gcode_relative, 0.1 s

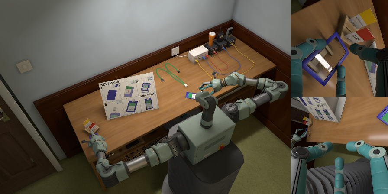R 364 -267 222, 52 66 -55, -34 -43 -84, 30, tips 0 -23 146, 20 12 146, -20 11 146. L 518 551 67, 80 -2 -60, 60 -1 80, 55, tips 0 30 145, 36 -16 147, -35 -16 147. Base. Camera -547 626 1569, 60 -29 -75, -50 -87 -7

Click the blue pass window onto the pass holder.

T1 G91 G1 X0.0 Y0.0 Z0.0 A0.0 B0.0 C0.0 S30.4
T2 G91 G1 X0.1 Y0.2 Z0.6 A0.0 B0.0 C0.0 S40.9
